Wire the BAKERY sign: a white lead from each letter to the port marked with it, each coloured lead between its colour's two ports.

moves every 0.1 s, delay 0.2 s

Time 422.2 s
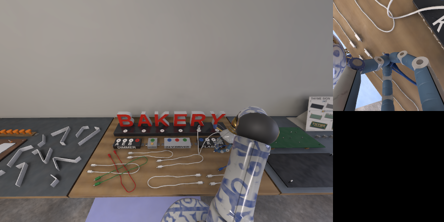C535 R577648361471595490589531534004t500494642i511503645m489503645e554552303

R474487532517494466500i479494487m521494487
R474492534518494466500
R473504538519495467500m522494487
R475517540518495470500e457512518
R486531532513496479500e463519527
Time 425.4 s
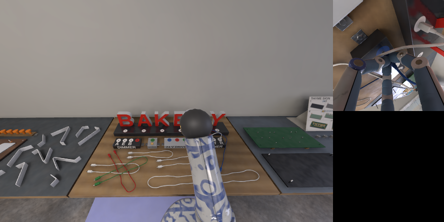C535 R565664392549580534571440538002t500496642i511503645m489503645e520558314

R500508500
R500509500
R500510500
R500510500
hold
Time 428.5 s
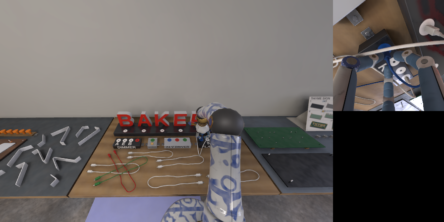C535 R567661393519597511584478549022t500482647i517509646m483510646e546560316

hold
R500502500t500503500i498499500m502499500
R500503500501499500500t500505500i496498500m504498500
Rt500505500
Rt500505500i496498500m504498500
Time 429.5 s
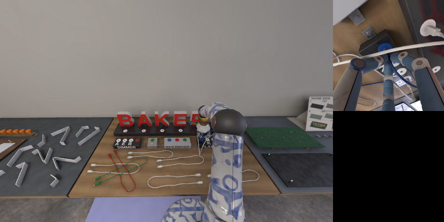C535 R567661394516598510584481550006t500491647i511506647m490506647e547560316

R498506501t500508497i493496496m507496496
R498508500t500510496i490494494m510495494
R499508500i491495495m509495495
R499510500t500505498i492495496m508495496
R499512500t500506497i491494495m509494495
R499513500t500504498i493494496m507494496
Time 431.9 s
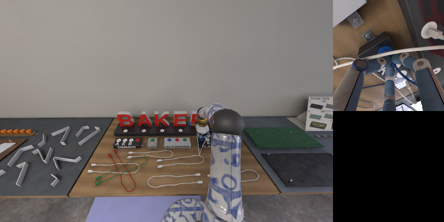C535 R566664395518598512584479550005t500497644i511509646m488508647e546561318

Rt500503499i489495495m513495494
Rt500504498i488495494m514494493
hold
R501504501t500500499i492497496m510497496
R500502501500500500500t500491501i499501498m502501498
R500501500t500486503i505504500m497504500
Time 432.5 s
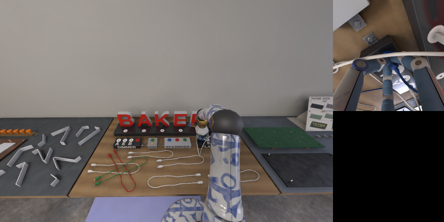C535 R566666394517598510584480550003t500497644i511505647m488505647e547562319

R500499500t500486503i505505500m496505500
R502494501i505506501m496505500
R503491501t500497500i503503500m498503500
R504492501i501501500m499501500
R504494502
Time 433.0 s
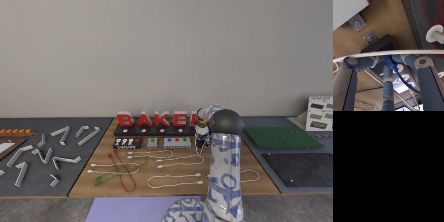C535 R566664394517598511584480550021t500481647i516509647m484509647e547561317

R504495502
R503496502m501500500
R502498501499500500500
hold
R500501500
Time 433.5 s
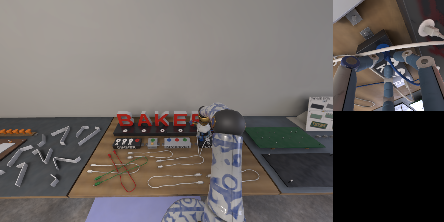C535 R568661395517598510584480550022t500482646i517510646m483510647e547561317

hold
Rt500502500i498499500m502498500
R501502501499500503500t500504500i496497500m504497500
R502502502498500505500t500504500m504497500
R502503502498501504500t500504500i496497500m504497500
R501502501t500504500i496498500m505497500
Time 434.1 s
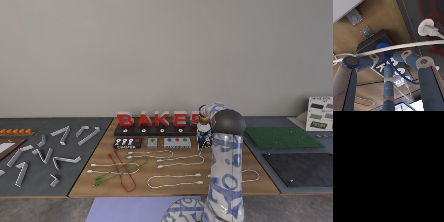C535 R568661395515598509585482550018t500483646i515509647m486508647e548561318

Rt500499500i496498500m505497500
Ri496498500m505497500
Rt500498500i496497500m505497500
Ri495497500m501500500
R498502499t500503499i496498498m505498497
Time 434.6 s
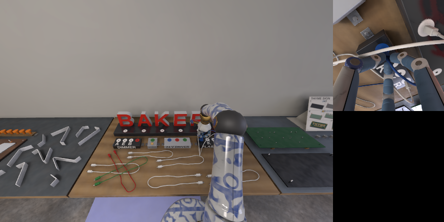C535 R568661395512599507586486550008t500485647i509505647m492504647e550563318

R496502497t500509496i489494493m511494493
R495501496t500514494i484491489m517491489
R495501497t500513494i483491489m517490489
R495502498i484491489
R495502497
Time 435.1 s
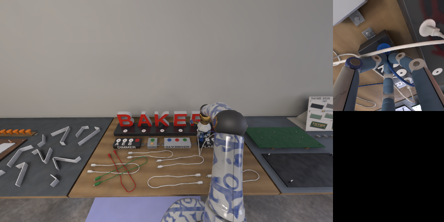C535 R567661394512599507586486550002t500489645i508504646m494504646e549562318

hold
hold
hold
R499504500
R499505500
R499506500
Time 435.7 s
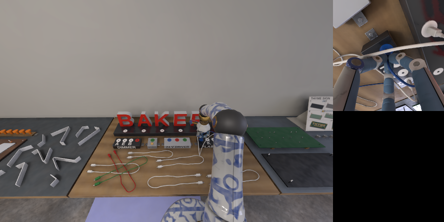C535 R566660393512599508586485550002t500489646i508504647m494504647e548561317

R500507500
hold
hold
hold
R498509500t500512493i481490487m519488486
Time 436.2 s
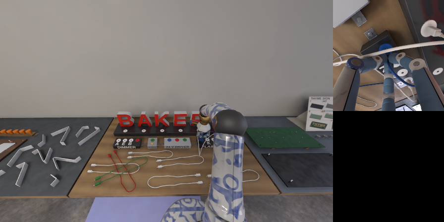C535 R567661394512599508586485550002t500489645i508504647m494504647e549561317

R498511500
R498512499i481489487
R498513499
hold
hold
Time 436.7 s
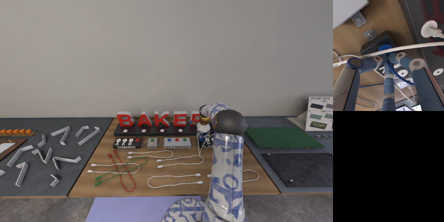C535 R567662394513599508586485550002t500490645i508504646m495505646e549562318

R500501501500500500500
hold
hold
R499502500
R500501500500500500500
hold
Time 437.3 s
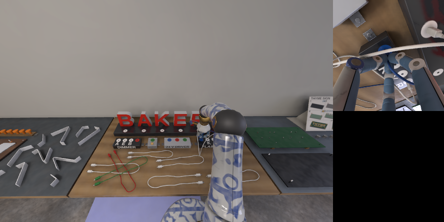C535 R567662394513599508586485549002t500490645i508503646m495505646e548562318

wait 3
R499503499t500510495i484492489m515490489
R498507498499500501500t500501498i495498495m504496495
R498508498t500493501i506505499m491503499
Rt500490502i509506501m487505501
R499507499t500489503i511507502m486505502
Rt500494501i512506503
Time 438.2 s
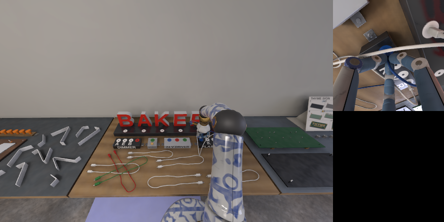C535 R566663394512599508586485549010t500485645i509506644m490507645e549562318

Rt500498500i509504501m497502500
Ri501500500
R500500500t500501500i498499500m501500500
Rt500505498i493496497m506497497
R500500500t500510496i487493494m513493494
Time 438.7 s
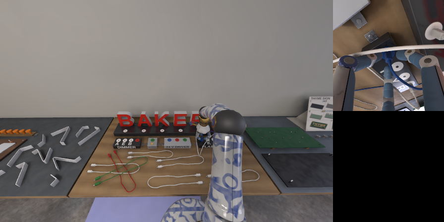C535 R566664393512599508586486550028t500479647i521512647m482511646e549562318

Rt500514494i483490491m517490491
R500500500t500509497i489494495m511493495
Rt500491504i508505505m490505505
R500500500t500488505i510507506m488507506
R500499500t500487505i512507506m486508506
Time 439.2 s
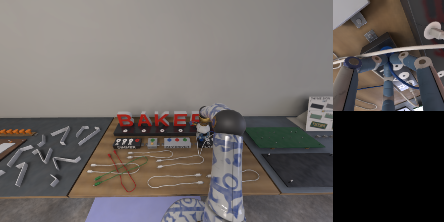C535 R566663394512599508586486550006t500489643i510506643m491505643e549562318

R500496500t500496501i506504502m495503502
R499491499t500500499i500500499m500500499
R498485498t500502499m503499499
R497479498i498498499m502499499
R498470496499498502500t500501500
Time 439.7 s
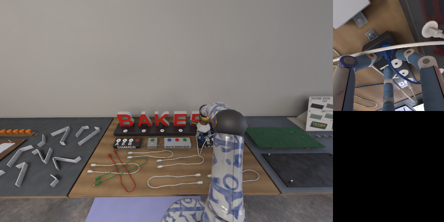C535 R566660393512599508586486550029t500478647i520512647m481511647e548561317

R500463494497497504500i499499500
R510464484494494508500
R523472470490490513500
R536484460486487518500
R542497456482485521500
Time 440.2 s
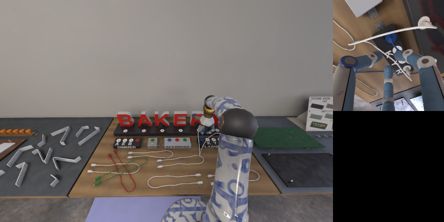C535 R568643388504600503583495556026t500480647i518510647m482510647e550556311

R544507456480484521500
R544514456479483520500
R539524458479485517500
R532537462480487514500
R520547471485490510500
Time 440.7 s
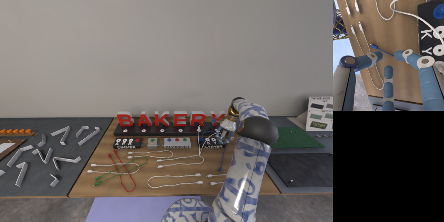C535 R588643364473591468558541570025t500480647i518510647m482510647e569564312

R508551482492494505500
R500544490
R498530495
R498516498500500500500e505505500
R499507500
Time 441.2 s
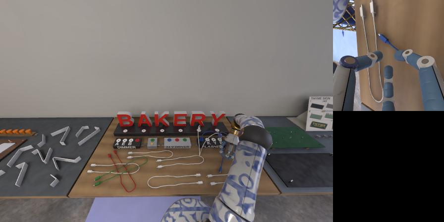C535 R594665353467580450544560567025t500480647i518510647m482510647e579581319

hold
hold
R499501499
R497503495
R493505490
R487508484501500499500
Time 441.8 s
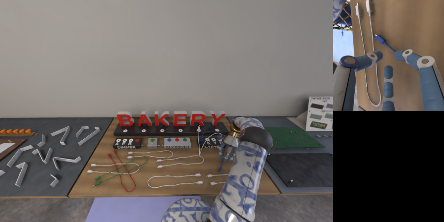C535 R594667352467580450544560567025t500480647i518510647m482510647e580582319

R482511479
R483513479
R487514484
R492512490
R495509494
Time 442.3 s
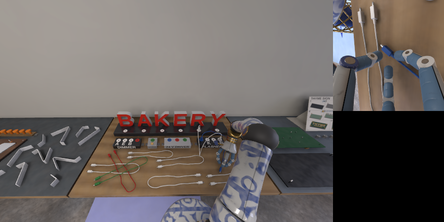C535 R587671344468581450544559568025t500480647i518510647m482510647e578574315

R498507497
R499505498
hold
hold
Ri501502501
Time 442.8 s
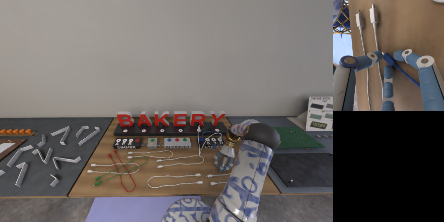C535 R584675341468581451544559568024t500480647i517509646m483509646e578573314

Ri501503501m499502501
Rt500503500i498501501m501500501
Rt500505500i496499501m503499501
Rt500505500m504499501
R500503499t500505500i495499500m504499500
Rt500501500i498501500m501501500
Rt500504499i494498498m505498498
Rt500506497i491496496m509496496
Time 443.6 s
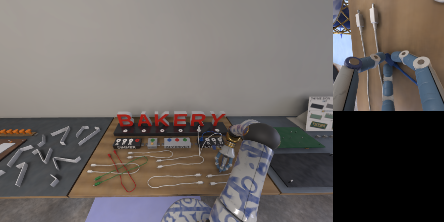C535 R584675341468581451544559568013t500486647i513506647m486507646e578573314

Rt500507496i490496495m510496495
hold
Rt500502499
hold
Rt500500501
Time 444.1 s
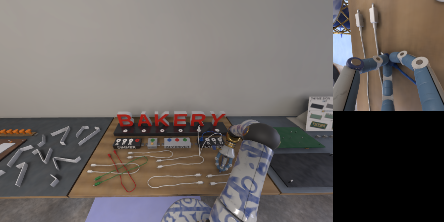C535 R584676340468581450544559568007t500492643i511504646m488505645e578574314

R500502500i490498495m509498496
hold
hold
R500500500
R499498500
R499493500
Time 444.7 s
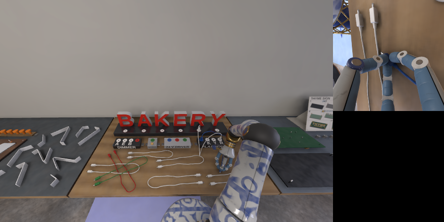C535 R584676341468581450544559568007t500491644i511504646m488505645e578574314

R500488500i490499496m510499496
R500482500
R500478500i490499495
R500480500
R500485500m510498495
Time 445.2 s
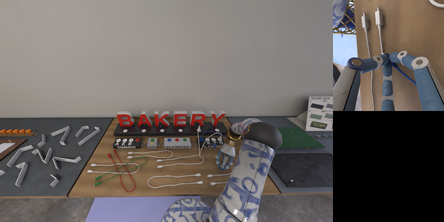C535 R584669341468581451544559568007t500492644i511504646m488505646e576569312

R500492500
hold
Ri489499495
Rt500499500
hold
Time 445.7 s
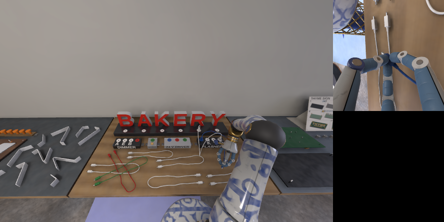C535 R584663341468581451544559568006t500492644i511504645m488505645e575567311

hold
R498493500502500499500t500504498i484497492m516496492
R496481502503500498500t500509495i479493487m521493487
R491464504506500496500i478493486
R485451506510500494500t500506497i478493486m522493487
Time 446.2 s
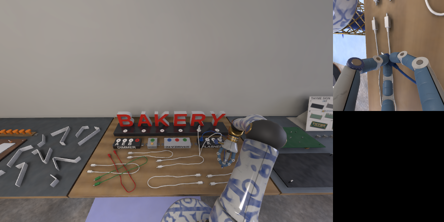C535 R584661341469582452545557569006t500492643i511504645m488505645e574566310

R477442507513500492500t500504498i477493486m522493486
R470440509515499491500
R462444511517499490500t500503498
R454451513519499489500i477494486m523493486
R446461514520499488500t500503499m523494486
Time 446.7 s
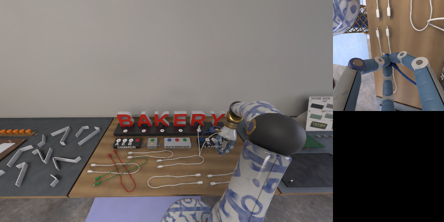C535 R573634345481594471550534579003t500495642i511504645m489505645e559549295

R440471516521499488500
R436482517522499488500t500502499i476494485
R434491518522499488500
R433498521522499487500m524494485
R435505524522500488500
